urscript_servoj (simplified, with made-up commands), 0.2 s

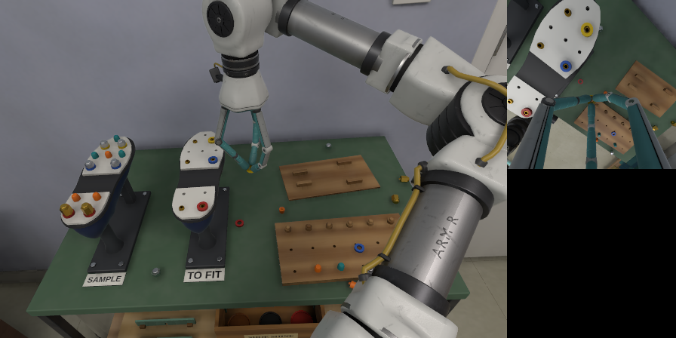R joints 135 43 -91 94 -70 105 -46, 569 -152 167, 0 0 -100, 17 -99 0, 7, tips 0 -8 199, 8 5 199, -11 6 199. Torso joints 126. Base. Camera 87 -177 590, 74 3 -67, -2 -100 -6
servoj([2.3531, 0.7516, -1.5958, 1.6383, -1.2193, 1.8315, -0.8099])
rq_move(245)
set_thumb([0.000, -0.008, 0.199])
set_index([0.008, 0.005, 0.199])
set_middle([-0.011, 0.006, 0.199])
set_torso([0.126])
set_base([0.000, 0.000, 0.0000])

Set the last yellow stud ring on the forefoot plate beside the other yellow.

servoj([2.3725, 0.5668, -1.6069, 1.4334, -1.2112, 1.8313, -0.8317])
rq_move(255)
set_thumb([0.000, 0.003, 0.195])
set_index([-0.007, -0.003, 0.193])
set_middle([0.004, -0.003, 0.193])
set_torso([0.124])
set_base([0.000, 0.000, 0.0003])
